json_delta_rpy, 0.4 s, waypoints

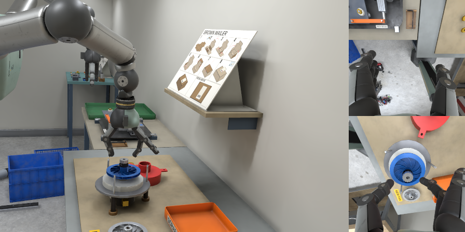R 492 -237 189, 0 -1 -100, 100 -7 1, 57, tips 0 -39 145, 23 101 131, 0 36 147, -23 103 129. L 398 391 323, 0 0 -100, 0 -100 0, 126, tips 0 76 145, 23 -74 147, 0 -74 147, -23 -74 147. Base. Camera 372 -1280 572, 25 94 -23, 97 -24 8

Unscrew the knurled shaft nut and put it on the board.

{"right": {"position": {"x": 4.4, "y": -0.1, "z": -16.0}, "rotation": {"roll": 0.0, "pitch": -0.2, "yaw": -7.3}, "grip": 0.32, "thumb": {"thumb_x": 0.0, "thumb_y": 9.8, "thumb_z": 0.0}, "index": {"index_x": 0.0, "index_y": 2.7, "index_z": -2.6}, "middle": {"middle_x": 0.0, "middle_y": -9.6, "middle_z": 0.0}, "ring": {"ring_x": 0.0, "ring_y": -0.5, "ring_z": 0.6}}, "left": {"position": {"x": 0.4, "y": -0.2, "z": -0.1}}, "base": {"forward": 0.0, "left": 0.1, "turn_left": 0.0}}
